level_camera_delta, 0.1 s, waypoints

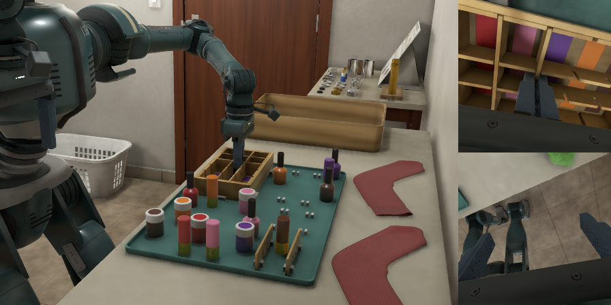R -289 251 695, 0 100 0, -46 0 -89, 110. L 32 477 1264, 0 100 0, -31 0 -95, 3. Base. Camera 520, 1 33 94, 100 -2 0

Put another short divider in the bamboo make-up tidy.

R500500500 L500500500501500500510 B500500500
